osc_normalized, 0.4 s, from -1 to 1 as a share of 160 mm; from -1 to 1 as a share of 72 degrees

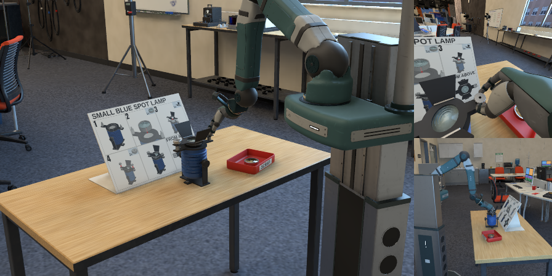R 214 -504 176, 53 -25 -81, -42 -91 0, 11, tips 8 30 123, 18 66 126, 6 45 63. Base. Camera 846 1191 745, -33 -89 -31, -94 35 -2

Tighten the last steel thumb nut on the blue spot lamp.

[-0.006, 0.022, 0.275, -0.022, 0.035, 0.036, 0.48, 0.027, -0.059, 0.007, -0.012, 0.043, -0.006, 0.000, -0.001, 0.037, 0.000, 0.000, 0.000]
